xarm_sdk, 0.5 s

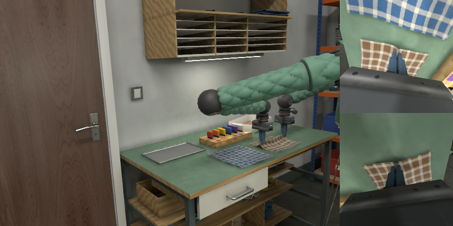R 557 -92 840, 0 0 -100, -100 -1 0, 2. L 556 122 839, 0 0 -100, 100 0 0, 2. Base. Camera -427 1423 1346, 81 -55 -19, -57 -82 -6
right.set_servo_cartesian([556.8, -91.7, 839.9, -179.9, 0.3, -89.7])
right.set_gripper_position(19)
left.set_servo_cartesian([555.7, 122.4, 839.3, -180.0, 0.1, 90.1])
left.set_gripper_position(19)
base.move(0.0, 0.0, 0.0)

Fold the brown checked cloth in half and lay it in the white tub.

right.set_servo_cartesian([556.4, -92.1, 884.6, -180.1, 0.2, -89.6])
right.set_gripper_position(1)
left.set_servo_cartesian([556.7, 123.2, 884.4, -180.0, 0.0, 90.1])
left.set_gripper_position(0)
base.move(0.0, -0.1, 0.0)
